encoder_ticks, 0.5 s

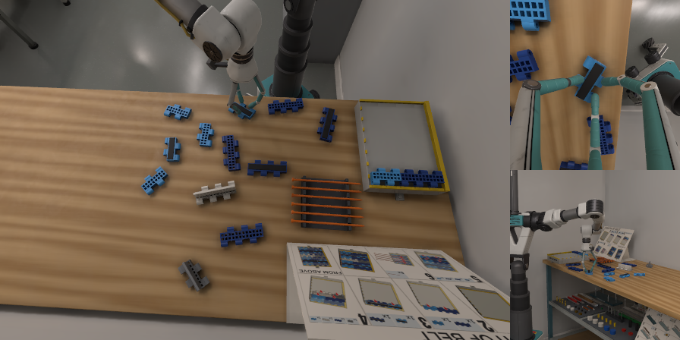R joints 54 116 -76 133 -94 64 91, 214 -432 24, 1 -2 -100, -33 95 -2, 33, tips 0 -29 199, 17 10 198, -17 10 199. Torso joints 345. Base. Camera 610 -684 682, -27 20 -94, 60 80 0
2664,3370,1180,3561,976,2773,3085,33,0,-29,199,17,10,198,-17,10,199,345,0,0,2048

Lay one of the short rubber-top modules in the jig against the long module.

2674,3401,1203,3565,1027,2788,3048,34,0,-29,200,18,10,199,-17,11,200,345,0,0,2048
